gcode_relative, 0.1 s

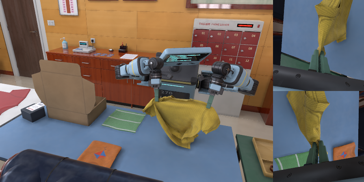R 569 -39 1028, 29 15 -95, 95 9 31, 5. L 581 246 1041, 32 -15 -93, -94 2 -33, 3. Base. Camera 1572 163 1536, -87 -28 -41, -32 95 1

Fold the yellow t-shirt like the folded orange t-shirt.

T1 G91 G1 X8.1 Y-1.6 Z9.9 A0.7 B-1.5 C-0.9 S6.6
T2 G91 G1 X7.6 Y-0.7 Z9.7 A-0.3 B-0.9 C0.2 S0.0
